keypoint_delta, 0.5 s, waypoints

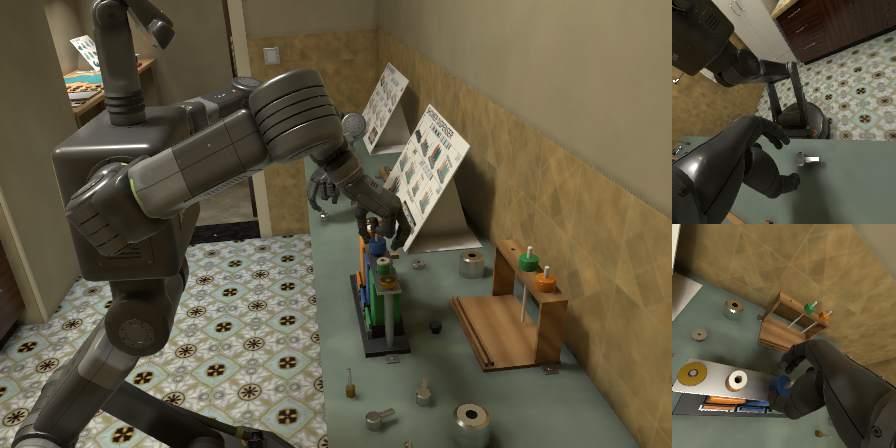R 54 485 925, -5 100 2, 96 6 -26, 39, tips 20 23 124, 24 77 125, 7 77 126, -10 40 66, -22 39 59. L -67 593 1374, 0 100 0, 77 0 64, 46, tips 15 -17 124, 24 -77 126, 6 -77 125, -10 -40 66, -21 -39 60. Base. Camera 1470, -3 43 90, 100 7 0

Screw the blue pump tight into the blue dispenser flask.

R488499498507504497518497495t496495500i500500500m500500500r500500500l500500500 L499500500505499502498499497t500501500m500500500r500500500l500500499 B500500500
